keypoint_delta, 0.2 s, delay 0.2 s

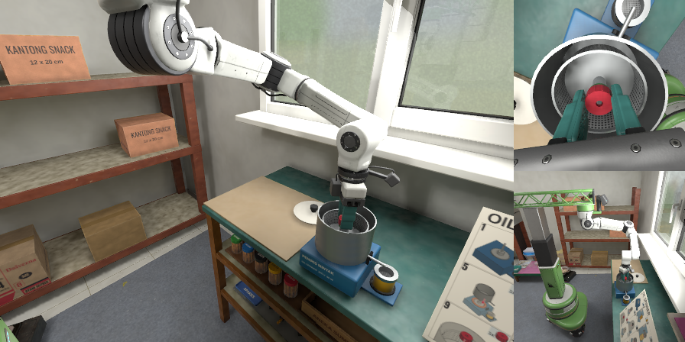R 223 400 526, 0 100 0, -13 0 -99, 32. Base. Camera 562, -1 43 90, 100 2 0

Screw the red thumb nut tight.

R500500500503500511499500490 B500500500
